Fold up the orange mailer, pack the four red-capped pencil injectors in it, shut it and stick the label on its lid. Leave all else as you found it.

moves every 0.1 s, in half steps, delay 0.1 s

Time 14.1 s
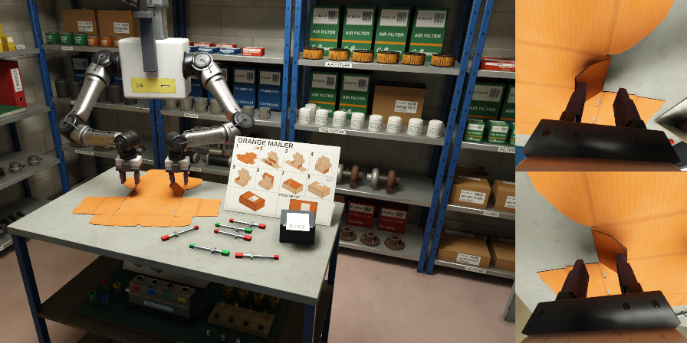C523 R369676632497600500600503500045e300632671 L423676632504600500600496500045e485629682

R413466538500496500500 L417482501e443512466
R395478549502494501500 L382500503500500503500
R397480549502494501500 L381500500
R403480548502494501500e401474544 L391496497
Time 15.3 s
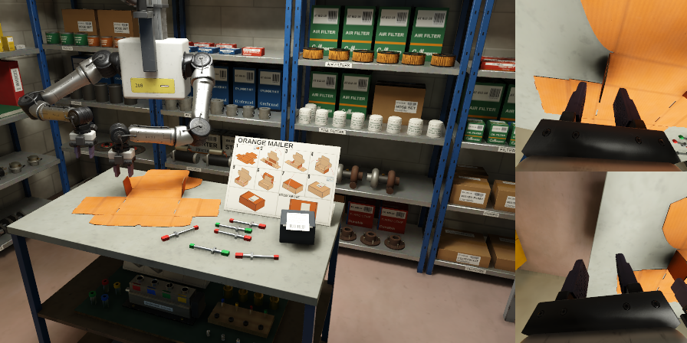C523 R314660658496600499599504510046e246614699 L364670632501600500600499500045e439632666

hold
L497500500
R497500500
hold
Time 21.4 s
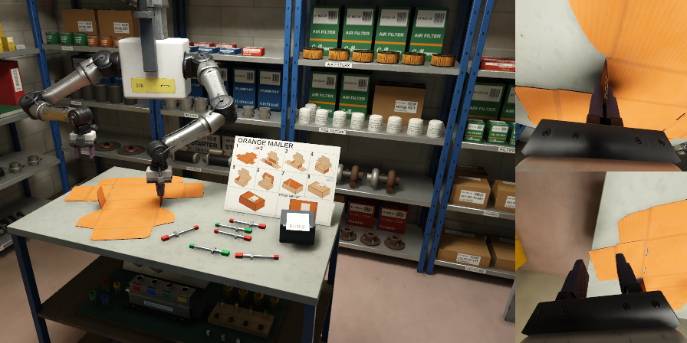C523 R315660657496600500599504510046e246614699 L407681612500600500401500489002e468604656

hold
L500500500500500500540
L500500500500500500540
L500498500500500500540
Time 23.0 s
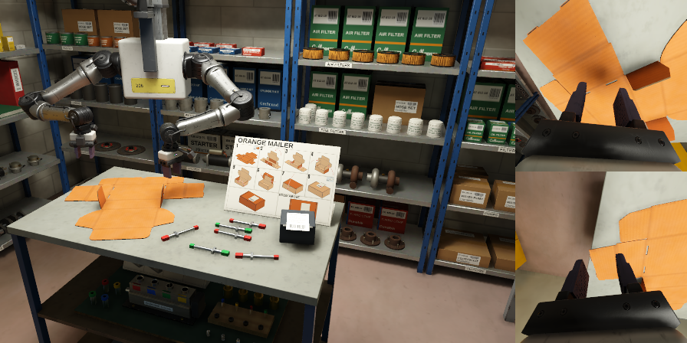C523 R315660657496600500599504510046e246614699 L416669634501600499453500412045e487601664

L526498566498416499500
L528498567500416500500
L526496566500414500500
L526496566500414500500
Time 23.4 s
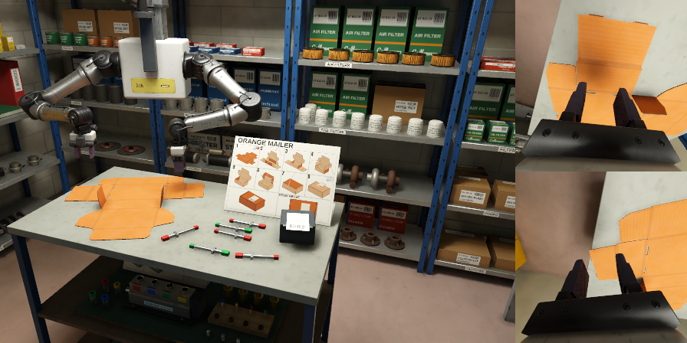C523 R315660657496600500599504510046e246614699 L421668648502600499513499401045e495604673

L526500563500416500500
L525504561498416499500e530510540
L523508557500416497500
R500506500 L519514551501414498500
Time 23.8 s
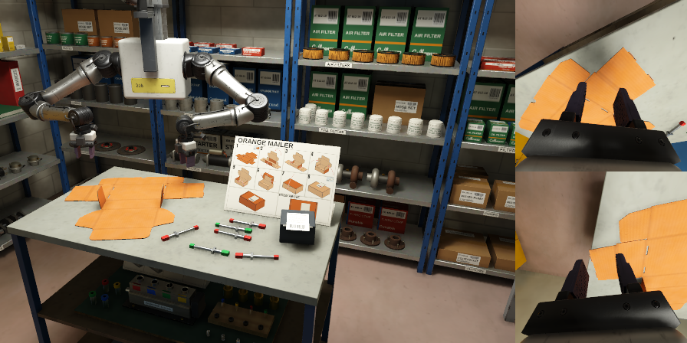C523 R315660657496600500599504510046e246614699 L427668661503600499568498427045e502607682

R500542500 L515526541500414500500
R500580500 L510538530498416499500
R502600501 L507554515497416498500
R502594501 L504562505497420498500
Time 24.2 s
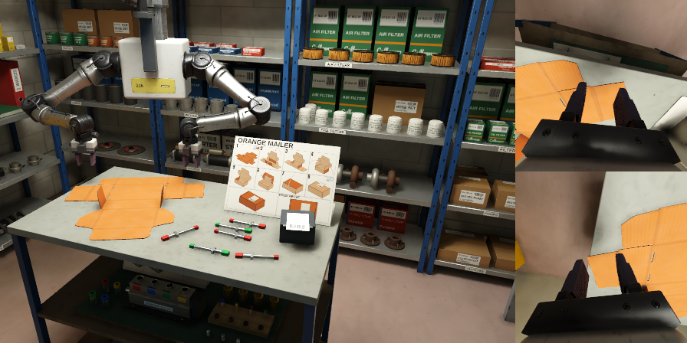C523 R315671657496600500599504510046e247617700 L430674669503600501598497480045e506613690

R499558502 L500542500498450499500
R499520502
L500500497499498502500
hold
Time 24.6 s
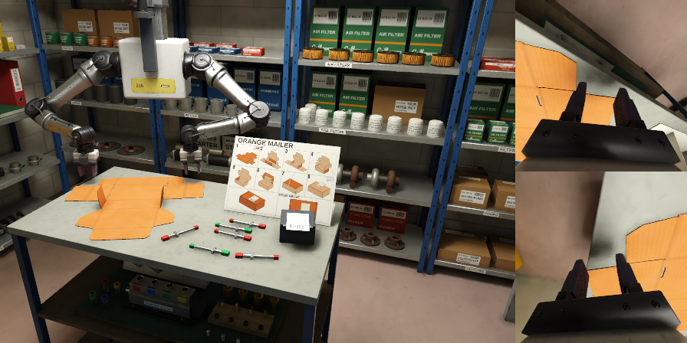C523 R315682658496600500599504510046e249622702 L430682669504600501599496510045e504619694

R500500500 L500500503500500500500
hold
hold
hold
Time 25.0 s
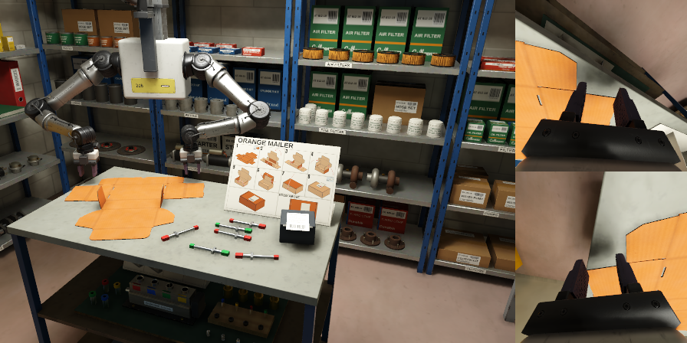C523 R315682657496600500599504510046e249622702 L430682669503600501599496510045e504619694

R503500500
R504498498
hold
hold
hold
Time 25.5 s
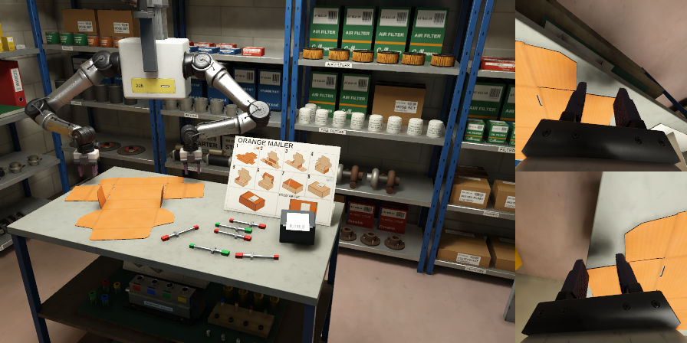C523 R315681657496600500599504510046e250622702 L430682669504600501599496510045e504619694

R504530501 L497528500
R507556500500498500500 L493554500e484520498
R508552503 L493552502
R507530500 L493530500
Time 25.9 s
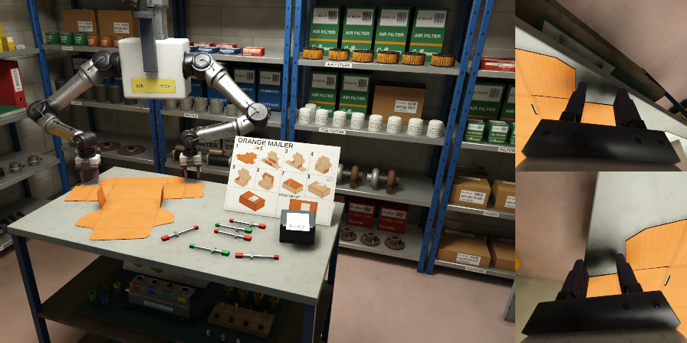C523 R316689657496600500599504511046e251625702 L429689670504600501599496510045e503621694

R508514499 L491514499
R510504500e506500492 L488504499
R513502502 L486502499
R514502501 L487502498
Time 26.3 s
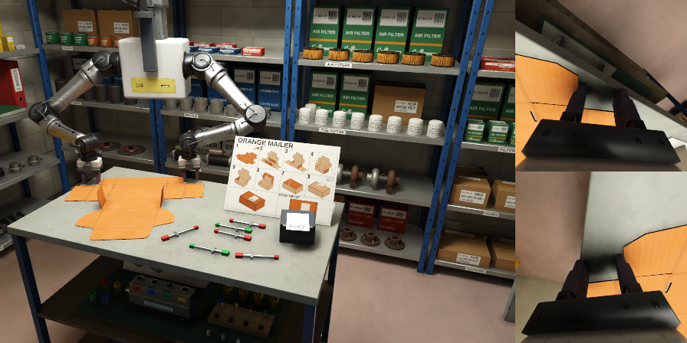C523 R318691657496600500599504511045e253626702 L427691669504600500599496510044e501623693

R512502501 L490502500
hold
R512494501 L491494499
R512486501 L491486499
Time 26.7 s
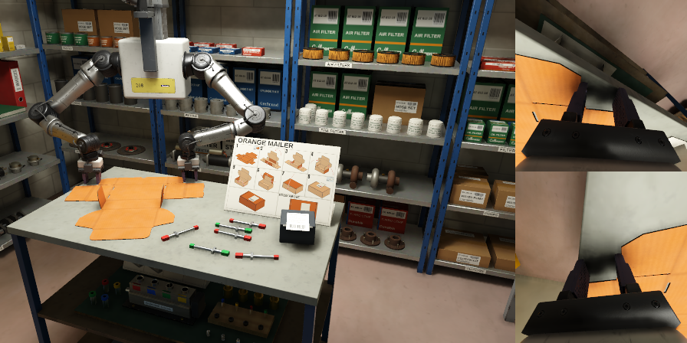C523 R318691657495600500599505511043e254626701 L427691669504600501599496511043e500623693

R513478502 L488478499
R516472502 L486472499
R518470503 L481470499
R520472503 L481470499500500503500
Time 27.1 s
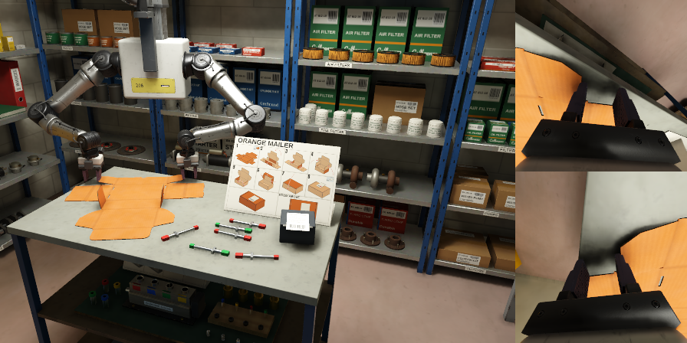C523 R319686657495600499599505511043e253626700 L426687669505600501599495511043e500623692

R522474504 L480472497
R525474503 L477474498
R528476503 L472476497
R523482502 L477480498
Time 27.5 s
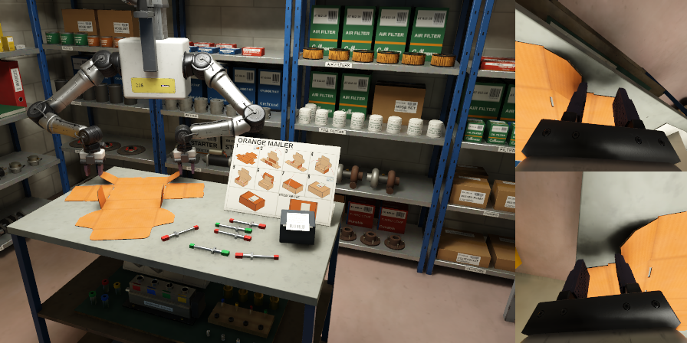C523 R322680658495600499599505511043e254625699 L423681669505600501599495511043e499622690

R490498500 L509496501
R460518498 L544518505
R457550498 L542552506e527492527
R481572499 L520572503
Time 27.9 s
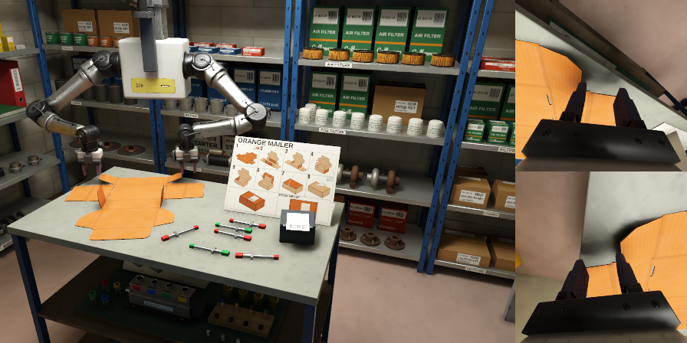C523 R318682657496600500599504511046e252624700 L427682669504600501599496511045e501621691

R503554500 L496552499
R516516502 L484516498
R519488501 L481488496
R522476501 L480476497
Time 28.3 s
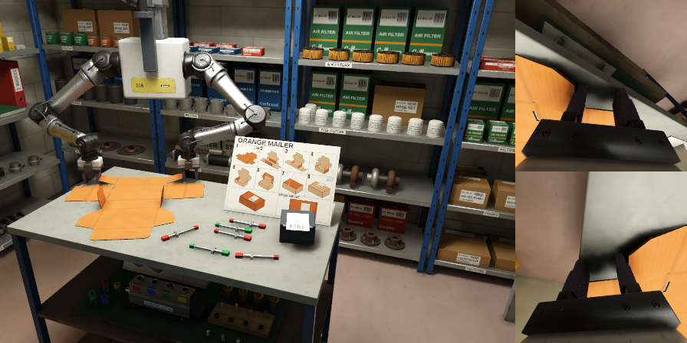C523 R319689657496600500599504511044e254627701 L426690669504600501599496511043e500623692

R526466502 L477466498
R530462502 L471462496
R536464504 L464462496
R541468505 L456466495
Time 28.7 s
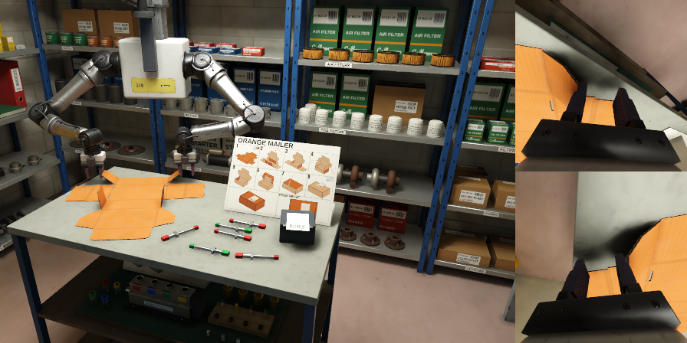C523 R323683658497600500599503511044e254626700 L422683669504600501599496511044e499623690

R548470505e527508470 L449472495
R554476507 L443478493
R561486508 L439486492
R566498508 L436498493e440520463
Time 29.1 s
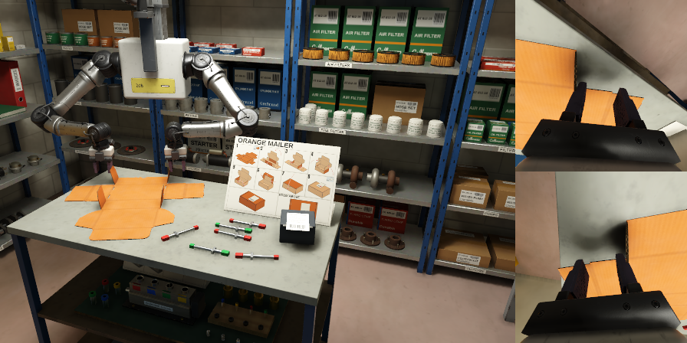C523 R333677659496600500599504511045e260628694 L412677668503600501599496511045e491625684

R562516506 L436516493e440522471
R558532505 L440530493
R545542506 L454542496
R532546506 L468548499
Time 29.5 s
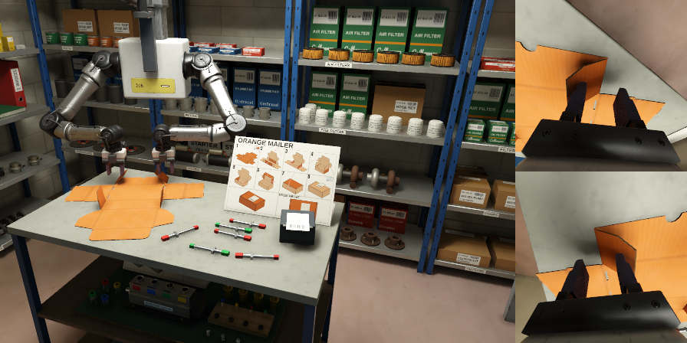C523 R347683660496600500599504511045e273636690 L398683666504600501599496511045e477632679

R518534503 L483536500
L494514501
R496478499 L506476499
R486446499 L516446499
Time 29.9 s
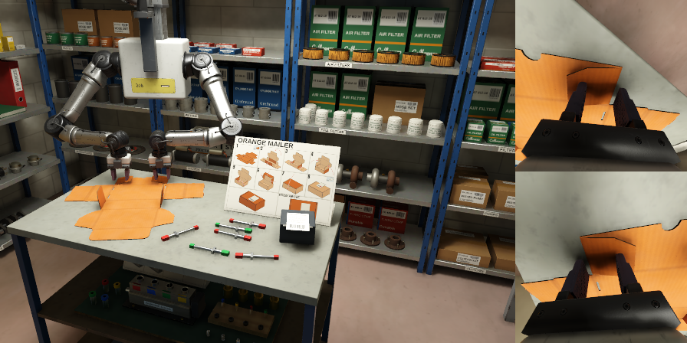C523 R349687661496600500599504511045e275638690 L396687666504600501599496511045e474634679

R475426497 L524426501
R464424491 L537424500e538460488
R442448470 L563446484
R417476447 L591476467
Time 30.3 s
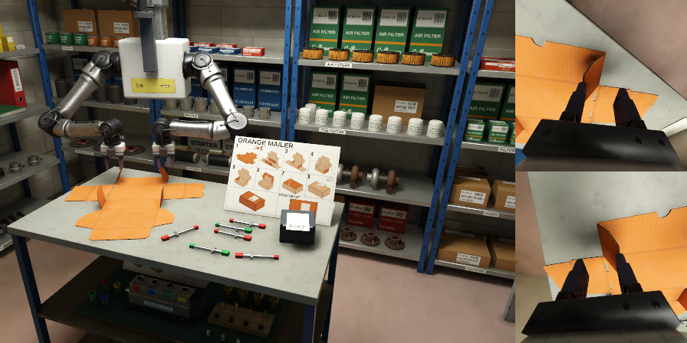C523 R343672659497600499599504511046e270633689 L402672666503600501599497511045e480628677

R406490436 L607490459
R404490435e446450510 L610492459
R404490435e451452509 L609492456
R404490435e460458510 L608492458
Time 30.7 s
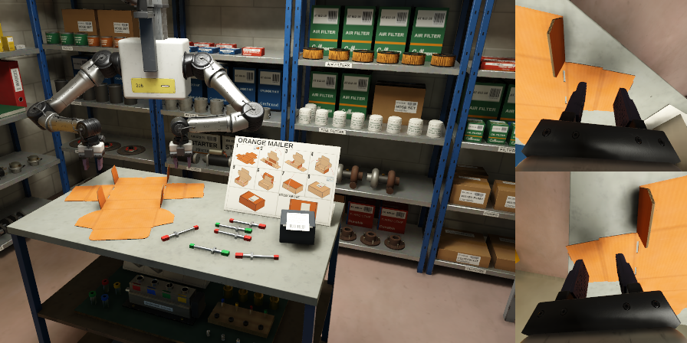C523 R323669646496600500599504511046e258623691 L424670657503600501599496511045e497618684

R406494436e467464511 L605492458
R407496437 L604496460
R417508444 L594508463
R430524454 L578524471
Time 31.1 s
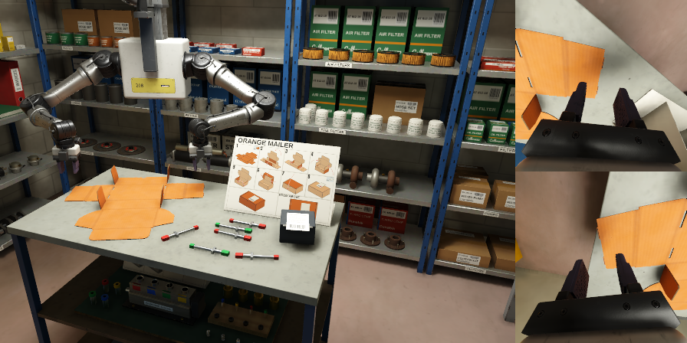C523 R302669631497600500599503511046e250614693 L449669647503600501599496511045e512606694

R455556470 L550556482
R478580486 L524578491
R492560497 L507560498
R500524500
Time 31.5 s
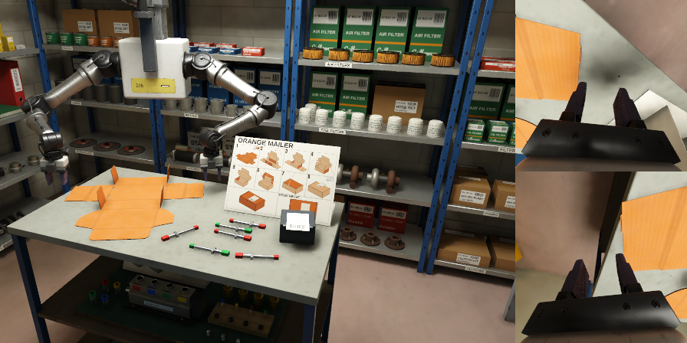C523 R295681627497600500599503511046e251617693 L456681645503600501599496511045e512608696

hold
hold
hold
hold
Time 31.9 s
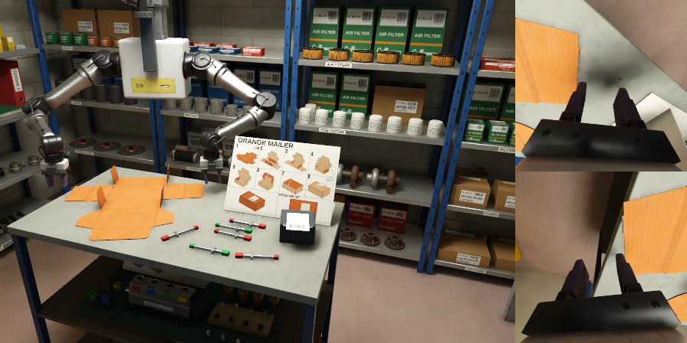C523 R295681627496600499599504511046e252618693 L456681645504600501599496511045e511609696

R499500502 L500500500
hold
hold
R502500501
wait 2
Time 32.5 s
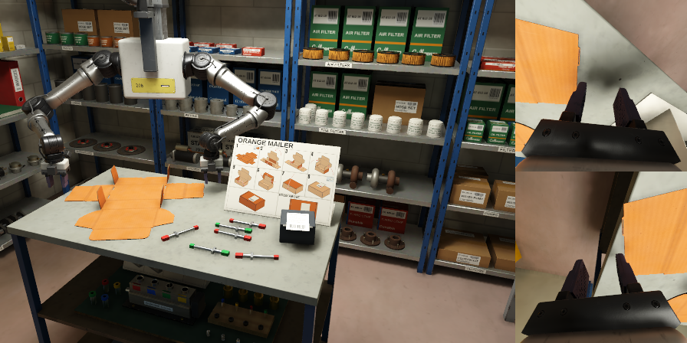C523 R295681627496600499599504511046e252618694 L456681645504600501599496511045e512609696

R503530500 L497530498
R507556500 L492556497e483522490
R508552503 L491552499
R506530502 L494528498
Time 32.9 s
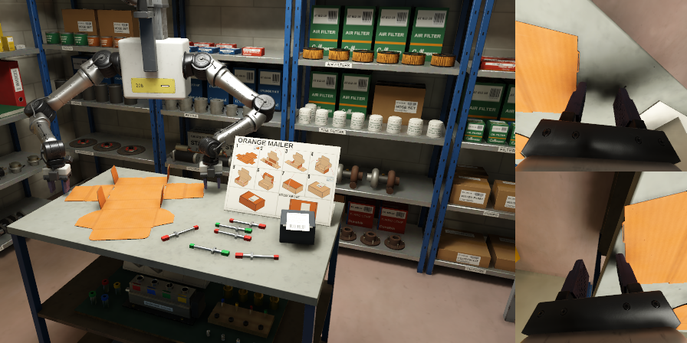C523 R296690628496600500599504511046e255622693 L455690644504600501599496511045e509612695

R508512499 L492512497
R510504500 L490504497
R514504501 L487502498
R516504502 L484502498
